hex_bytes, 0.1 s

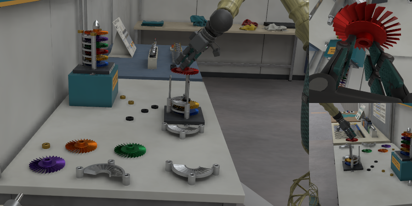R 129 318 1572, -54 76 35, -53 1 -85, 27. Base. Camera 579, 1 30 95, 100 -3 0

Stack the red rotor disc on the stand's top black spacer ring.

7D872E832800800800FFF800800800
